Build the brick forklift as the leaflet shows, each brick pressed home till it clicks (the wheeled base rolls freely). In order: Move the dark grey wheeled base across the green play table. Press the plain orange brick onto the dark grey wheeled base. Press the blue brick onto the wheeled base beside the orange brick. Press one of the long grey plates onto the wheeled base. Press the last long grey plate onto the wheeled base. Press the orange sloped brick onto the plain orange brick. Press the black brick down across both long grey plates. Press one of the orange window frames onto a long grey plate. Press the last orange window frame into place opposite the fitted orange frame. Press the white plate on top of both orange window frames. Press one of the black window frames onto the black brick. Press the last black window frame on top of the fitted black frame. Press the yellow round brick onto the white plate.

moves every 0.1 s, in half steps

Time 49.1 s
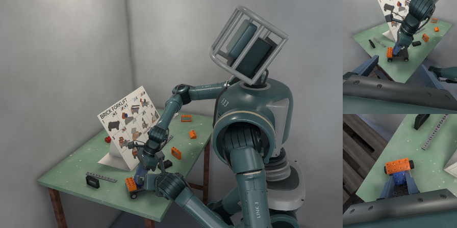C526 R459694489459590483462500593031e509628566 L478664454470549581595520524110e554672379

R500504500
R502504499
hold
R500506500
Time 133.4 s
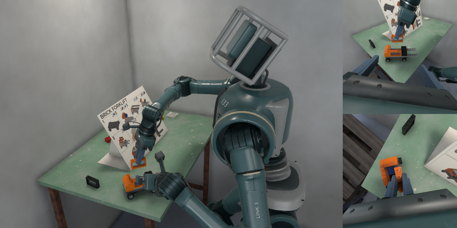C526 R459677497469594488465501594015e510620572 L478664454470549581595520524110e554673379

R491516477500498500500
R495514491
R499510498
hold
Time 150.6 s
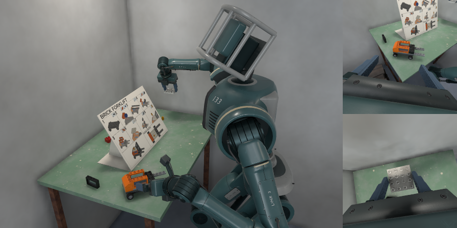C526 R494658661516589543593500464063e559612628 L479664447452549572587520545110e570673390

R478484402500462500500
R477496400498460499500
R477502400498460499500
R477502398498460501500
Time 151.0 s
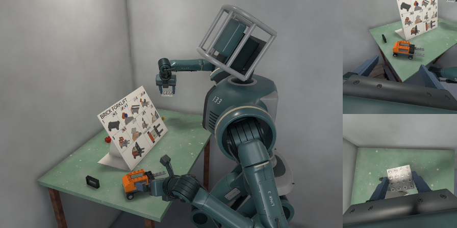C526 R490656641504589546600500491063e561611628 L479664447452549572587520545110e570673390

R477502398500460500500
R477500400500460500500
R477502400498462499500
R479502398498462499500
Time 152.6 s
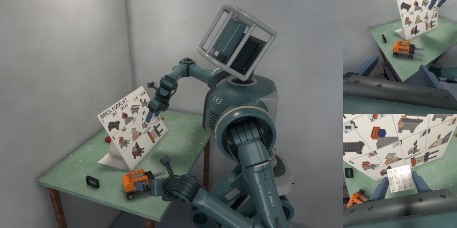C526 R471656556460589522549500587063e515610615 L479664447452549572587520545110e570673390

R481500397500462500500
R480500395500462500500
R482500395498460501500
R483500397498460501500e447494438
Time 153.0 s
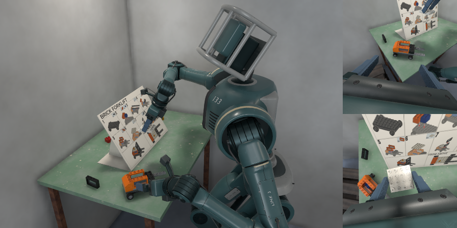C526 R467656534456589510523500597063e500611603 L479664447452549572587520545110e570673390

R483498397500460500500
R483498397500460500500
R485502396498462501500
R485508396498462501500
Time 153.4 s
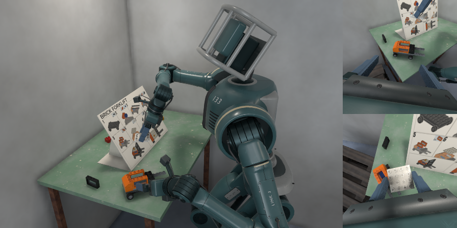C526 R463656512455589497494500600063e490610589 L479664447452549572587520545110e570672390

R485514396500462500500
R484534403500462500500
R488554416498466501500e481524447
R493572446498480501500
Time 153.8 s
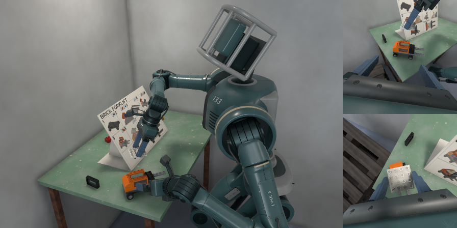C526 R459663492458589486468500595063e484614575 L479664447452549572587520545110e569673390

R495576476498492501500
R499568496
R501554502
R500536500500500500500
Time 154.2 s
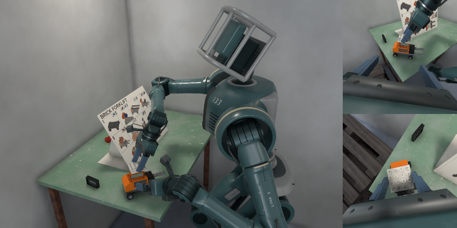C526 R459677489458589483465501594063e484621573 L479663447452549572587520545110e569673390

R500522500
R500510500
R501504502
hold
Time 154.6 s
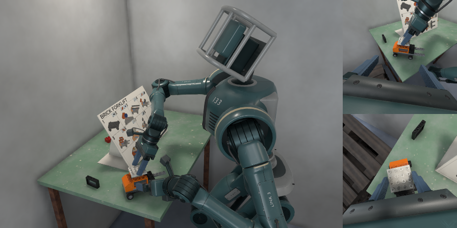C526 R459680489458589483465501594063e484623573 L479664447452549572587520545110e569673390

hold
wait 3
R500508500
R500516500
R502518499500498500500
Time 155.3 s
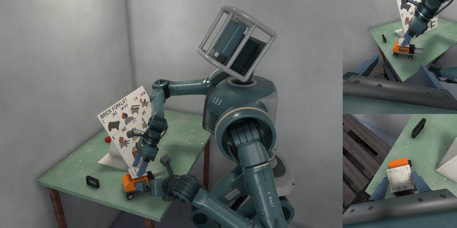C526 R459682489458589483465501593063e484624573 L479664447452549572587520545110e569673390

R500510500
hold
R500502500
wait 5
R501500502
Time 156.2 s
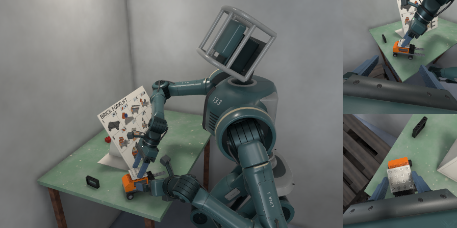C526 R459683489458589483464501593063e484625573 L479664447452549572587520545110e569673390

hold
R501502502
R500504500
R500506500
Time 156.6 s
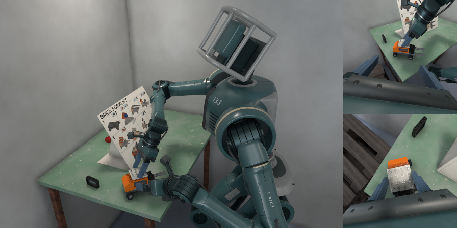C526 R459683490458589483464501593063e485625573 L479664447452549572587520545110e569673390

hold
R500504500
hold
R500506500
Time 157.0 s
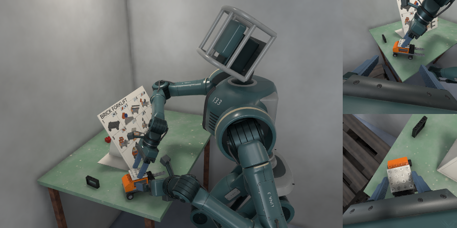C526 R459684489458589483464501593063e484625573 L479664447452549572587520545110e569673390

R499506498
R500508500
hold
R502514501
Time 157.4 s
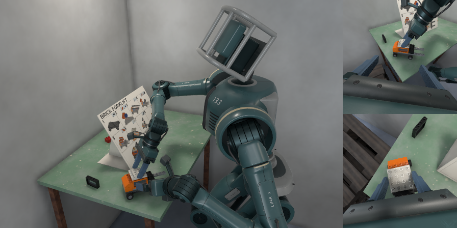C526 R459684489458589483464500593063e484625573 L479664447452549572587520545110e569673390

R502520501501500496500
R504528501
R502530501503500495500
hold
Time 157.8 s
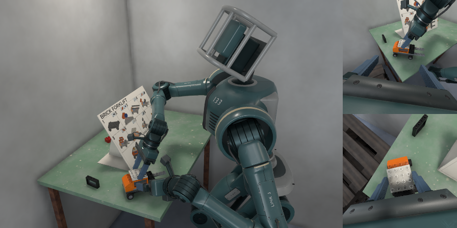C526 R459686489458589483464500593064e485626573 L479664447452549572587520545110e569673390

R502522501503500497500
R502522501501500496500
R501522502498500494500
hold
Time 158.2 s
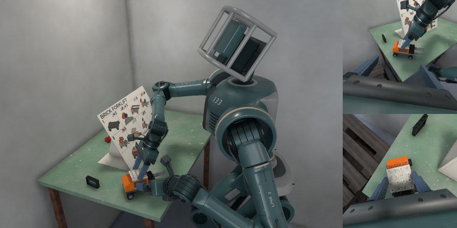C526 R459686489458589484464500593063e485626572 L479664447452549572587520545110e569673390

R502522501501500496500
hold
hold
hold
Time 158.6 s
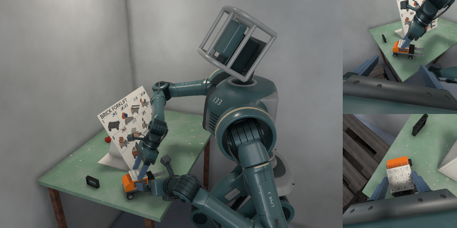C526 R459686489458589484464500593063e485626572 L479664447452549572587520545110e569673390

R502514501
R501510502499500498500
R500504500
R498502501500500500500
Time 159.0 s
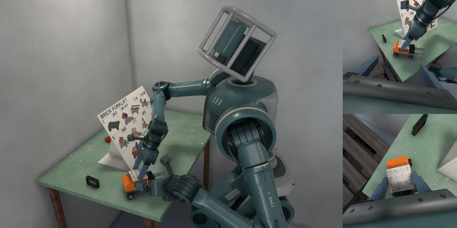C526 R459686489459590484464500593063e485626572 L479664447452549572587520545110e569673390

R498500499
R498500501500500500510
R500500500500500500509
hold
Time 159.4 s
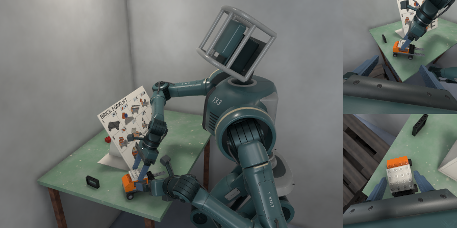C526 R459686489459590484464500593072e485626572 L479663447452549572587520545110e569673390

hold
hold
hold
R500478500 L477508509497496497460
R506456500e497470503 L454514520493492496460
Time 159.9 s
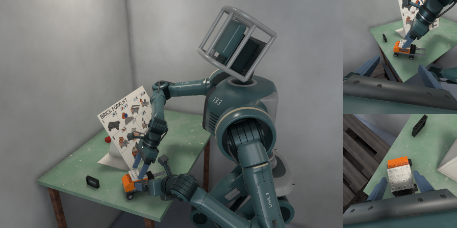C526 R459683489458590484464500593072e484626572 L476665448451551571587519546100e567674390

R525442501 L427522529488486493460
R551444502 L411526536485482490460e388512507
R563462503 L401530541483480486460e370516527
R563480503 L400528543483480486460e372514545
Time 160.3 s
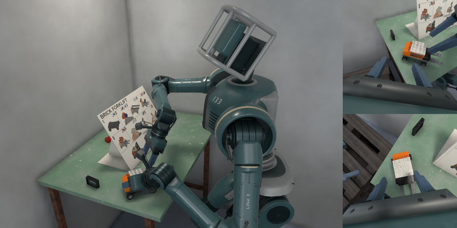C526 R469673490458589484464500593072e484619573 L457670456448562558582518554064e545676391

R554496501 L401530547485480484466e377510558
R540504501 L405530552487478483500e385504569
R521506500 L408530558486478481500e394498579
L412530563488478481500e400492587
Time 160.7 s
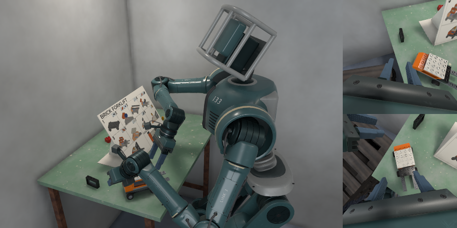C526 R477673490458589484464500593072e484620572 L438676467449574544575514565034e521677405

R500500500 L416530568490478480500
L419530573492476479500
L425528580492476479500e413456575
L432528582494478479500e413438560
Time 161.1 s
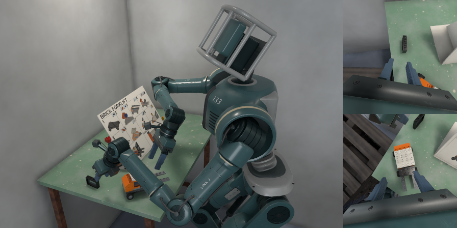C526 R477673490458590484464500593072e483620572 L421682482455584530565508576034e503671423

L438528574496480480500e422432554
L445524568499480482500e433432555
L456520556499484484500e448440550
L467516545499488488500e463448544
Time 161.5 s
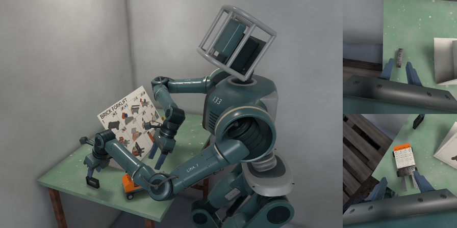C526 R476673490459590484464500593072e484620572 L411687495462590523555502583034e489657434

L480514531500492492500e478464531
L487510518501494496500e487478518
L494508508
hold
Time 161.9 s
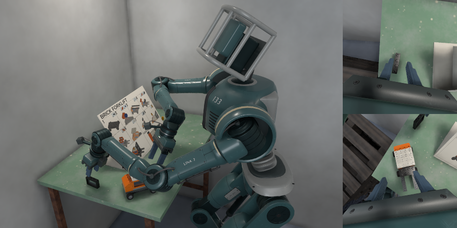C526 R476673490459590484464500593072e484620572 L408689498464591522552500585034e485652439

hold
hold
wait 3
L498512492500498500500
L494526485500496500500
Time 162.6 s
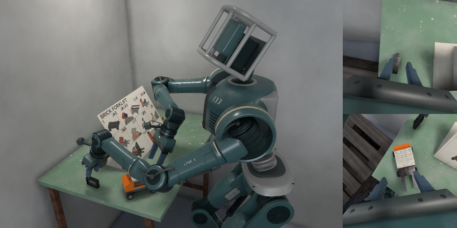C526 R476673490459590484464500593072e484620572 L408690497464591522551500586034e485652439

L494538487500496500500
L498540494
L502538499
L500532500500500500490
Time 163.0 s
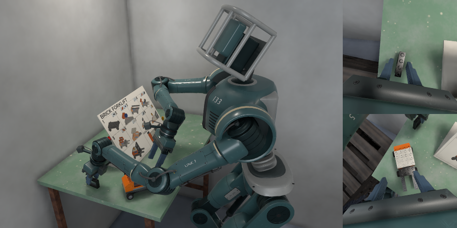C526 R476673490459590484464500593072e484620572 L407698496463591521550500586034e487654438

L500524500
L500516500
L500508500
hold
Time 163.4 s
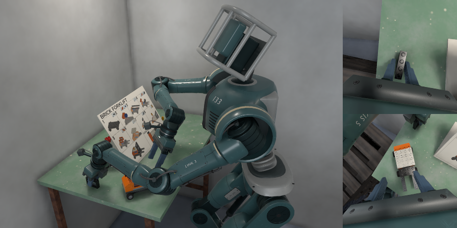C526 R476673490459590484464500593072e484620572 L407701496463591521550500586024e487655439

hold
L500500500500500500476
hold
hold
hold
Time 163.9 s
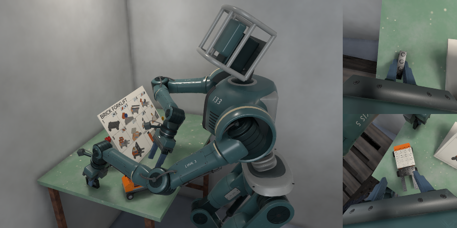C526 R476673490459590484464500593072e484620572 L407701496463591521550500586015e487655439

hold
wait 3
L502484499500504500500
L506472498500510500500
L513478494500520500500
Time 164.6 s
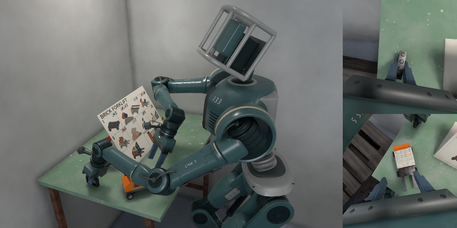C526 R476673490459590484464500593072e484620572 L408698496464591522553500585015e487655438

L519492494500528500500
L523500493500532500500
L525500493500534500500
L524500491500536500500
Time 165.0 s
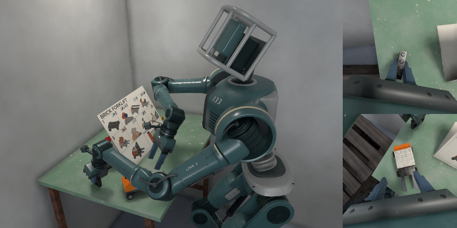C526 R476673490459590484464500593072e484620572 L412697494469591529570501571015e488656432

L523500493500534500500
L521500494500530500500
L519502494500526500500
L515504494500522500500
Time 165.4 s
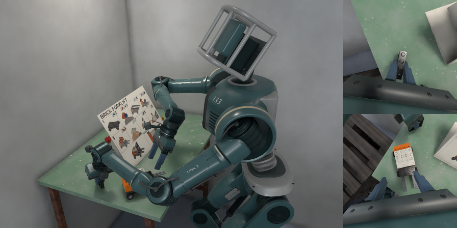C526 R476673490459590484464500593072e484620572 L417697493476590535584501554015e489656427

L512510497500516500500
L508514498500510500500
L504516499e506510507
L500514500
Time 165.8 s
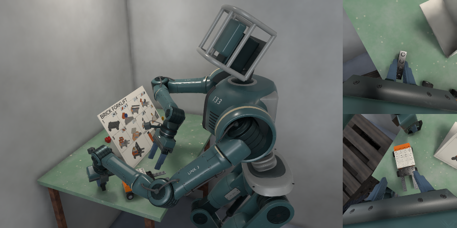C526 R476673490459590484464500593072e484620572 L418700492479590537589501546015e490657427

L500510500
L500508500
L500508500
hold
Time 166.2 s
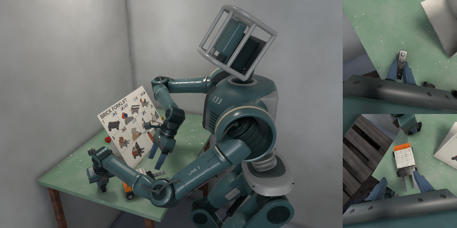C526 R477673490458590484464500593072e484620572 L418701492479590537589501547015e490658427

hold
L500502500
L500500500500500500513
hold
hold
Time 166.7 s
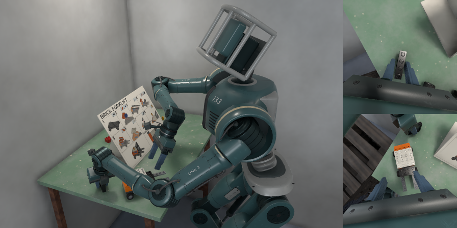C526 R476673490459590484464500593072e484620572 L418701492479591537589501546028e490658427

hold
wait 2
L500478500
L500452500
L499422498
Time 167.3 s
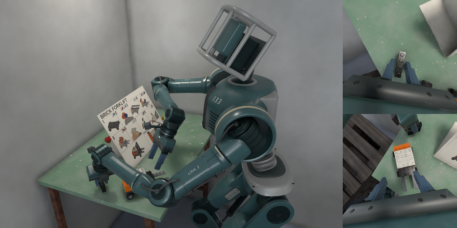C526 R476673490459590484464500593072e484620572 L418697493479590537588501547028e489657427

R500496500 L504408493
R494478500 L521406477
R479464500 L539414462
R444474502501496502500 L554432443499500498500
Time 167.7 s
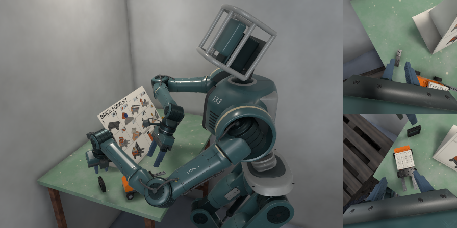C526 R475669490458590484464500593072e483618572 L422678488479590537588501547028e487652420

R411496503501494502500 L564448434e527508434
R391514504498494501500 L569460428
R388522503498494501510 L572468425
R388524503499492502500 L574472425
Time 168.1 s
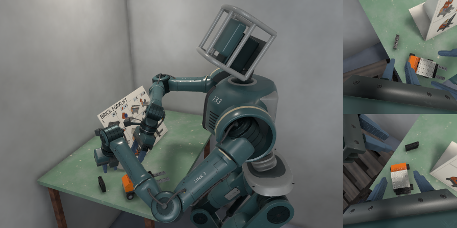C526 R454670491459589482460501592073e484618575 L436668474479590537588501547028e494653405

R388526503501492502500 L574476425
R390530503501494502500e493508477 L572480425
R394536501499494502500 L569486428501500498500
R406540500499494502500 L561498439
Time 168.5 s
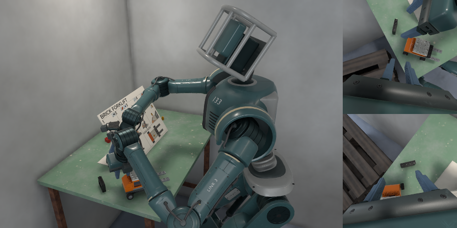C526 R431677491459589480455500590082e483621571 L451664458479590537588501547028e505653389

R421546502 L551510452
R446548501501496502500 L532524468
R468548499 L516530483
R485538498 L507522494
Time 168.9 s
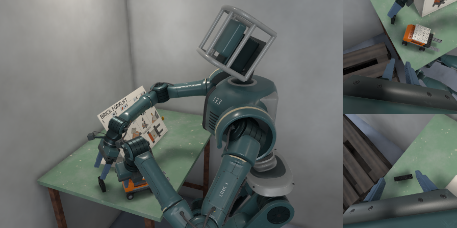C526 R419686492459589478453500588082e483626565 L458667451480590538588500547028e515653381

R493526498
R498514501 L500502500
hold
hold
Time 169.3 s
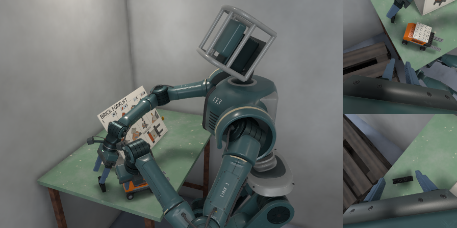C526 R418690492459588478453500588082e483628564 L459669451480590538588500547028e515653381

hold
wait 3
L512500521505506503472
L527504544512512505500
L541508569519520507500e517530516
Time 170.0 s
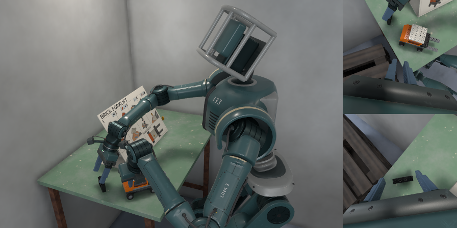C526 R418690492459588478453499588082e483628564 L461669455480589542590500543014e516654381

L549508584524524510500e521538521
L555508590528526511500e523540522
L550508587529524508500e524540524
L523508585531522508500
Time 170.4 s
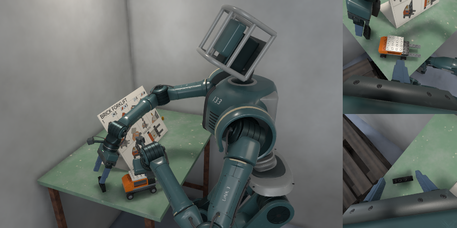C526 R418690492459588478453499588082e483628564 L472671473484578560596500526000e521663386

L490510580531518508500
L456512563529510506500
L434510546524502505500
L432506532518498505500
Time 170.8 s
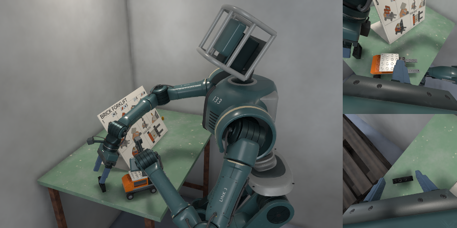C526 R418690492459588478453499588082e483628564 L465673486486563576598500518000e520669394

L445506524513498502500
L465508514509498502500
L479512506
L492508502
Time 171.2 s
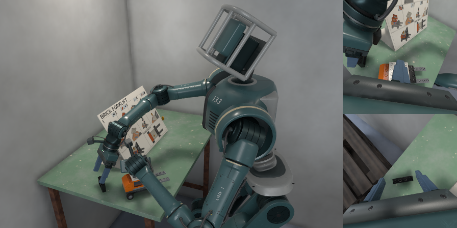C526 R418690492459588478453499588082e483628564 L456675490484558580598500519000e517671399

hold
L500500500
hold
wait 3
R504516507499502498500 L495514491500498500500
